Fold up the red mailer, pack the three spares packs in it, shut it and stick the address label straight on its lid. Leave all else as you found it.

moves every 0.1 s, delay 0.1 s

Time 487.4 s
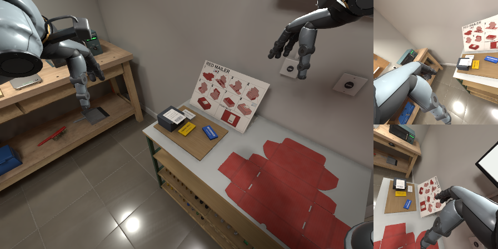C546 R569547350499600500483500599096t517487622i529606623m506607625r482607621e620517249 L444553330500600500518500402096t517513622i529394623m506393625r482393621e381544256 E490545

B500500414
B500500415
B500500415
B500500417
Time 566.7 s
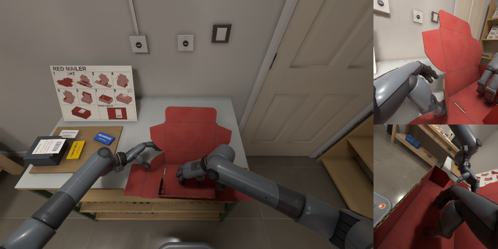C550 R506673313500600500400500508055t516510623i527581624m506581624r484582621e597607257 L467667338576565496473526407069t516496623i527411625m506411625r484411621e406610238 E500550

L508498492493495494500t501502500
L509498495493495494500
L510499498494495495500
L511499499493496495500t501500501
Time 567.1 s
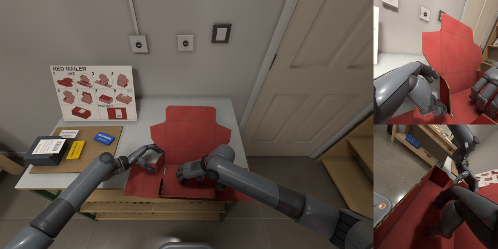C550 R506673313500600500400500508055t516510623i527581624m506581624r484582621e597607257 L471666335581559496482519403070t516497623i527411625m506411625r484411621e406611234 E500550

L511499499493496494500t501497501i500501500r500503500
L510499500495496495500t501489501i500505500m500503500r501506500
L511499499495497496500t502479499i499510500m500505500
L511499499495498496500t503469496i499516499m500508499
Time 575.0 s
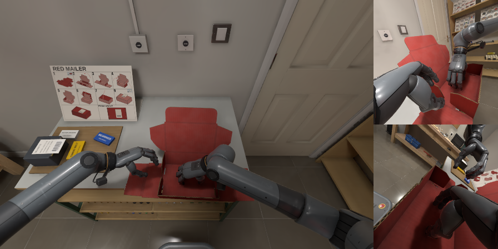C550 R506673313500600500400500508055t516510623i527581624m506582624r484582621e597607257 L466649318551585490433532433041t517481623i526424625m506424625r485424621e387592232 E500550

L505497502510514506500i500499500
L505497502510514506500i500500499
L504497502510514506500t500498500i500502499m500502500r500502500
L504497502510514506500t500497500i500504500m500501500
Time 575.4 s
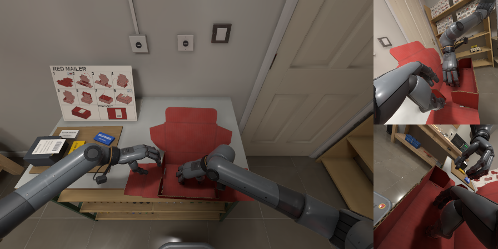C550 R506673313500600500400500508055t516510623i527581624m506582624r484582621e597607257 L468647318540591494417533454042t517483623i526424625m506424625r485424621e387592237 E500550

L505497501510514506500t500499500i500501500m500501500
L505497501510514506500t500496500i500501500m500502500
L504497501511514506500t500500501i500499500m500501500
L504498501510514506500e499495512
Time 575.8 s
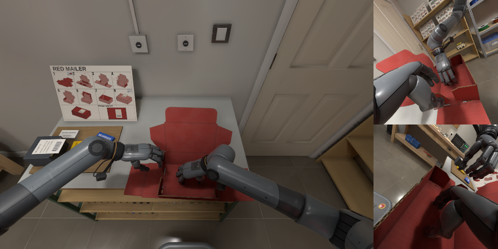C550 R506673313500600500400500508055t516510623i527581624m506582624r484582621e597607257 L469646319531595501407530478037t517479623i526426624m506426625r485426621e387591241 E500550

L505499502510514507500t500499500i500502500m500501500r500502499
L509503502509511510500t500495499
L513508502508507514500t500498500
L515511503507504516500
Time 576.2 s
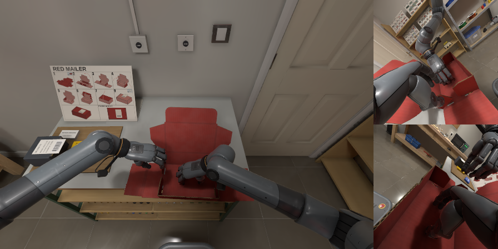C550 R506673313500600500400500508055t516509623i527581624m506581624r484582621e597607256 L472647319519598510402519500034t517477623i526428624m506427625r485427621e388590247 E500550

L515515504506503515500t500499500i500502500m500503500r500502500
L510529506504502510500t500497499i500501500m500501500r500503500
L505540508502501505500t501490498i500504499m500502499r500505500
L502534507t500497500i500503500m500504500r500503500
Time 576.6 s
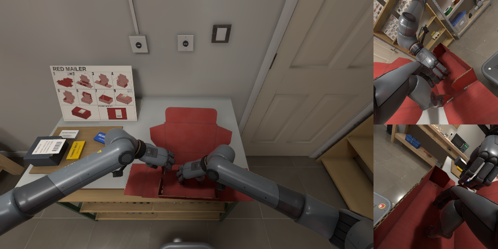C550 R506673313500600500400500508055t516510623i527581624m506582624r484582621e596607257 L477659322500598518400499505028t517474623i526430624m506429624r485431621e394596253 E500550

L500521505501500500500t500497500m500502500r500504500
L499515503t499502501i500500501r500501500
R503508498 L500513502t500498500i500504500m500504500r500504500
R505500498 L500509502
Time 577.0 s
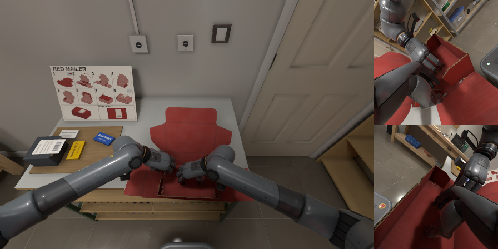C550 R506673313500600500400500508055t516510623i527581624m506582624r484582621e597607257 L477666323500598518400499505024t517472623i525432625m506432624r486434620e396598253 E500550

R508490498 L500503502t500496500i500505500m500504500r500504500
R507480500500501501500 Li500504500m500505500r500504500
R505476499501501504500m500501500 Lt500497500i500504500r500504500
R504476498501501506500 Lt500497500i500505500m500505500r500504500
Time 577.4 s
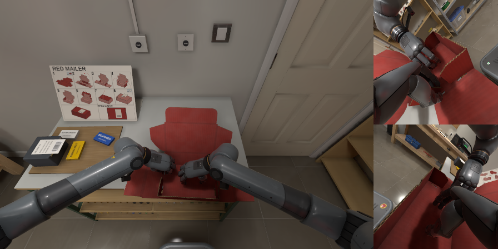C550 R509667311499600500400499509054t517511623i527582625m506582624r484582621e601604254 L477668323500598518400499505015t517469623i525438625m506438624r486439621e396598253 E500550

R503477499500502506500 Lt500497500i500505500m500505500r500504500
R503478499500502506500 Lt500497500i500505500m500505500r500504500
R503479499500501506500 Lt500496500i500505500m500505500r500504500
R502486499500501504500 Lt500496500i500505500m500505500r500504500
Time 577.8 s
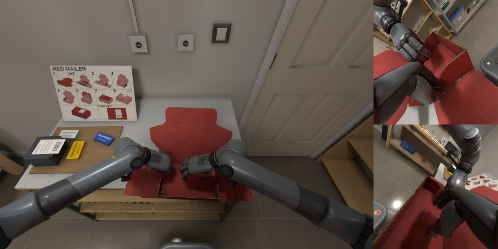C550 R510657311489599501401489511054t517511623i527582625m506582624r484582621e606601251 L477668323500598518400499505005t517465623i524444625m506444625r487444621e397598253 E500550

Lt500496500i500504500m500504500r500504500
Lt500497499i500503499m500501499r500505500
Lt501487495i499507497m500503498r500505500
Lt503478491i499512495m500505497r500503499
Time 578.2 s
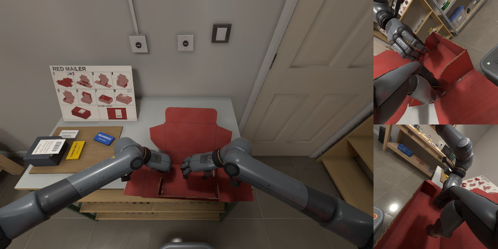C550 R510655311487599501402487512054t517511623i527582625m506582624r484582621e606601251 L477668323500598518400499505000t517464624i524447625m506447624r487448621e396598253 E500550

Lt503476490i499513494m500506497r500504498
R500500499 L500501499t503476490i499514494m500507497r500504498
R500499498 Li499515493
L500500499
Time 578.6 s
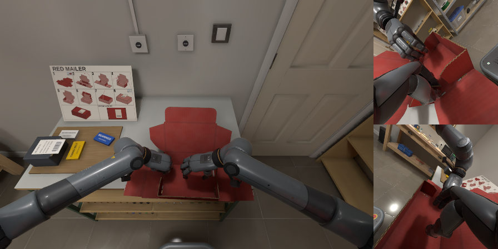C550 R510655311487599501402487512054t517511623i527582625m506582624r484582621e606601251 L477668323500598518400499505000t517461623i524447625m506448624r487449621e396599253 E500550

L500500499
hold
hold
R499498493502503507500 L500502498504500500500
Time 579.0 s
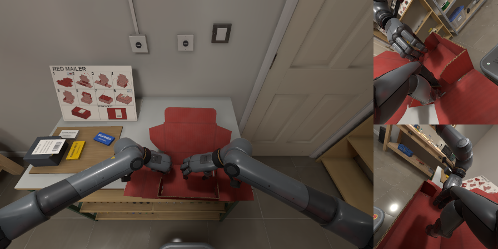C550 R510655310487599501402487512054t517511623i527582625m506582624r484582621e606601251 L477668323500598518400499505000t517462623i524448624m506448624r487449621e396598253 E500550

R499495486504507514500 L500504496508500499500
R500493481504508516500 L500505495509500499500
R500493481504508516500 L500505495509500500500
R499494483504508516500 L499505496510500500500
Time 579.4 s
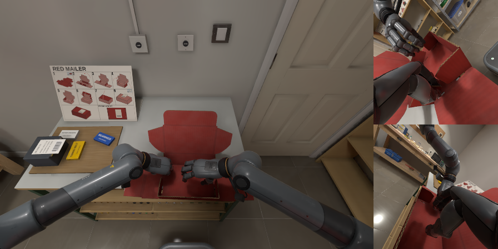C550 R509652304466594509409465521054t517511623i527582625m506582624r484582621e611600236 L477669322501595530400500505000t517462623i524448624m506448624r487449621e395600247 E500550

R499495484504508516500t500498500i500502500m500501500r500502500 L499505497510500500500
R499495483504507515500 L500505497510500499500
R499495479503507514500 L500506497510500499500
R501497468502505509500 L500507497509500500500
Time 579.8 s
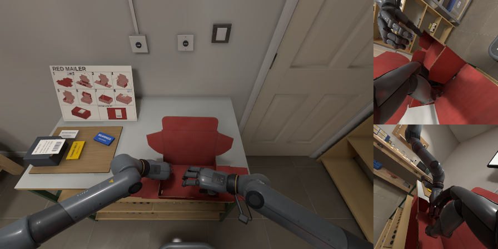C550 R508649296447583519422444528057t517510623i527583625m506583624r484584621e614596224 L477671321502590544400500505000t517462623i524448624m506448624r487449621e395601239 E500550

R504501457 L499508497509500500500
R507509457 L499507497509500500500
R510520465 L499508498509500500500
R514532477 L499508498509500500500t504475489i499513494m500505497
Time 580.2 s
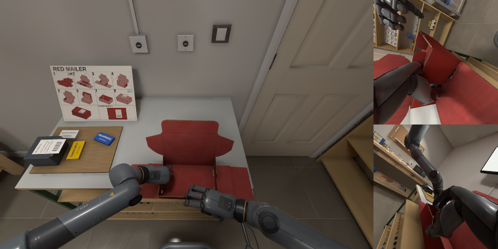C550 R511653279446581521424442529057t517510623i527583625m506583624r484584621e618588214 L477672321503582557400500505000t516462623i524449624m506449624r487450621e397603233 E500550

R516539486 L498507498509499500500
R512528500
R507514513 L498507499501500501500
R505508520
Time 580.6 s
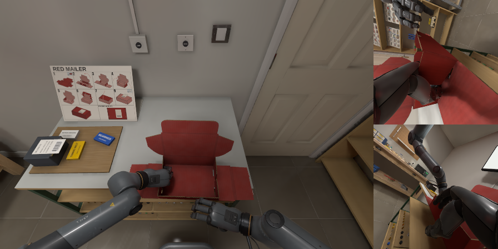C550 R517665278445581521424442529057t517510623i527583625m506583624r484584621e611594207 L477672321503577564400500505000t516462623i524449624m506449624r487449621e398605229 E500550

R503506520 L498507500500500501500
R502503512 L498507499504500501500
R501501504 L498507499507500501500
L498507498508499501500
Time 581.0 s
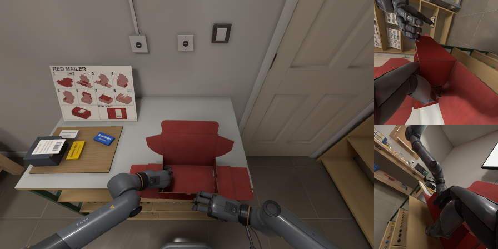C550 R518666283445581520424442529057t517510623i527583625m506583624r484584621e611596210 L477672320504573568400500505000t516462623i524449624m506449624r487449621e399605226 E500550

R502501499 L498507498508499500500
R515504488500500501500
R530508477500500502500 L498506499501500501500t505474489i499511495r500504498
R540513480501500504500
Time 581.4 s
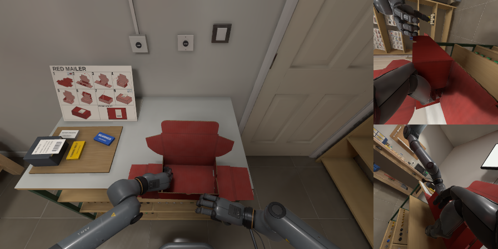C550 R524668277445581520425441529057t517510623i527583625m506583624r484584621e610593203 L477672320504569572400500505000t517462623i524449624m506448624r487449621e401606222 E500550

R547516489502500505500t500498500i500502500m500502500r500502500e491500482
R549517495503500506500e493503493
R550518497502500506500
R550518498502500506500
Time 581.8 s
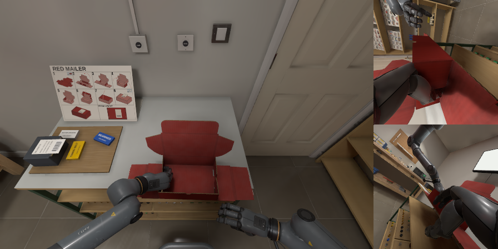C550 R545675274438575523430434527060t517508623i527585625m506585624r484586621e606594198 L477672320503569572400500505000t517462623i524449624m506448624r487449621e401606222 E500550

R549519498502500505500
R547521500501500503500m500501501
R546522504500500502500t500498500i500502500m500502500r500502500e502512525
R544522508m500502500e503513532
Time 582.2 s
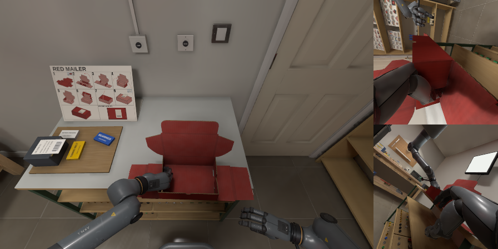C550 R566684274434571525434429525062t517508623i527586625m506586625r484586621e605600205 L477672320503569572400500505000t517462623i524448624m506448624r487449621e401606222 E500550

R541520513500499501500r500501500e500514537
R528513528e499514542
R516506540500498500500
R506502530
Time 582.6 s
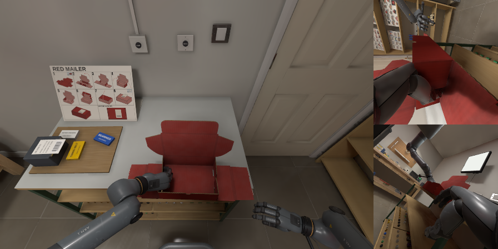C550 R579689284432569524435428524064t517506623i527587625m506587624r484587621e604606223 L477672320503569572400500505000t517462623i524449624m506448624r487449621e401606222 E500550

hold
hold
hold
R490494509500498499500
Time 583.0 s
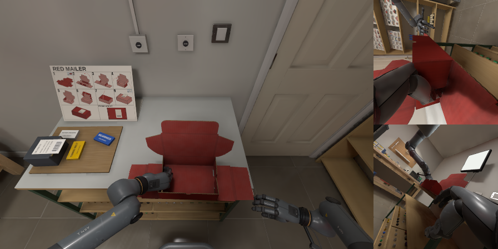C550 R579689287432569524435428524064t517506623i527587625m506587624r484587621e604606225 L477672320503569573400500505000t517462623i524448624m506448624r487449621e401606222 E500550

R481487517500495500500
R477479514500494501500 Lt505474488i499511496m500504498r500505498
R477473507500495502500
R477471505500494503500
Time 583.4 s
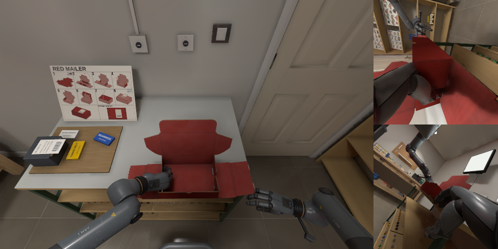C550 R570681292430569519434427519064t517506623i527587625m506587624r484587621e606604222 L477672320503569573400500504000t517463623i524449624m506449624r487451620e401606222 E500550

R478471507501493504500t500504500i500497500m500497500r500497500e508493499 L500507499
R478471509501492504500i500498500m500499500r500496500
R479470510500493503500t501513500i500494500m500497500
R479470511500494501500t501520498i499489499m500495499
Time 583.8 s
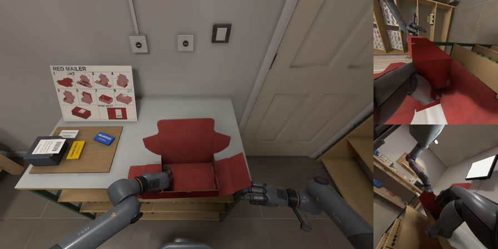C550 R561668295425565512436424511056t517512623i527584625m506584624r484584621e609601222 L477672320503569573400500504000t518463624i524449624m506450623r487452620e401606222 E500550

R479470512500494500500t500499500i500499500m500500501
R477474513500493501500m500502501 L500507499
R474480515500493501500m500504501e502500516 Lt504473488m500502499
R471485518499495500500t500495500m500503500
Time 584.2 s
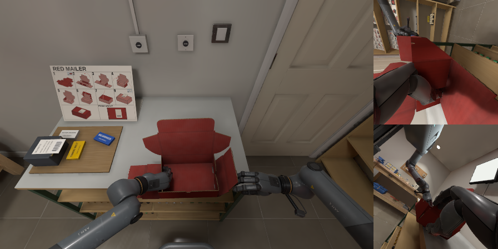C550 R550656300424564504436424504053t517512623i527582625m506582625r484583621e611600226 L477672320503568573400500504000t518463624i524449624m506450623r487452620e401606222 E500550

R472488518499497500500m500503500
R482493511m500501500
hold
Rm500499500
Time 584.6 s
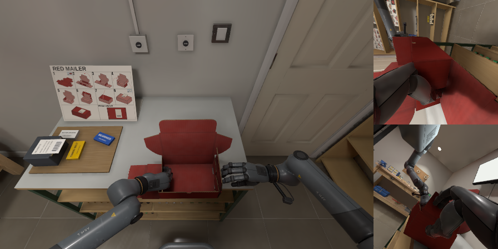C550 R543653305424565501435424503056t517511623i527582625m506584625r484583621e610601231 L477672320503569573400500504000t517463623i524449624m506449624r487451620e401607222 E500550

Ri500502500
R499500501
hold
R493499501500499500500
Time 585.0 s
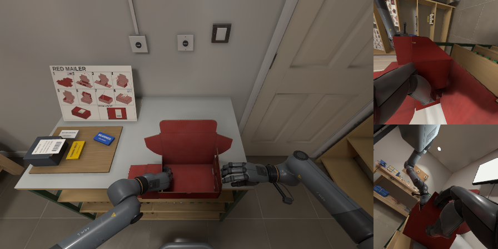C550 R543653305424564502436424503056t517510623i527583625m506583625r484583621e610601230 L477672320503569573400500504000t517463623i524449624m506449624r487451620e401607222 E500550

R483498503500498500500
R476499504500498499500
R475502503500499497500i500502500
R478507501500499492500e502498505
